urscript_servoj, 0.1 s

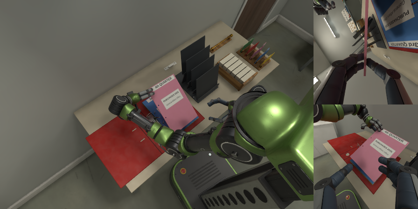R joints -12 -36 131 65 -88 16, 288 13 979, 53 73 -43, 84 -53 14, 59, tips 0 -39 145, 12 37 147, -12 37 146. L joints 26 15 78 46 -91 -128, 555 224 951, 4 -98 -19, 49 18 -85, 0, tips 0 7 145, 12 -9 147, -12 -7 146. Torso joints 679. Base. Camera 56 538 1922, 38 -28 -88, -50 -86 5
servoj([-0.2166, -0.6357, 2.2844, 1.1342, -1.5416, 0.2872]) # right
rq_move(135) # right
set_thumb([0.000, -0.039, 0.145]) # right
set_index([0.012, 0.037, 0.147]) # right
set_middle([-0.012, 0.037, 0.146]) # right
servoj([0.4516, 0.2660, 1.3697, 0.8051, -1.5853, -2.2336]) # left
rq_move(255) # left
set_thumb([0.000, 0.007, 0.145]) # left
set_index([0.012, -0.009, 0.147]) # left
set_middle([-0.012, -0.007, 0.146]) # left
set_torso([0.679])
set_base([0.000, 0.000, 0.0000])

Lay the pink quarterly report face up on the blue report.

rq_move(134) # right
set_thumb([0.000, -0.040, 0.145]) # right
servoj([0.4401, 0.3446, 1.1596, 0.7086, -1.5544, -2.1816]) # left
set_thumb([0.000, -0.020, 0.128]) # left
set_index([0.012, 0.019, 0.130]) # left
set_middle([-0.012, 0.020, 0.128]) # left
set_base([0.000, 0.000, 0.0002])
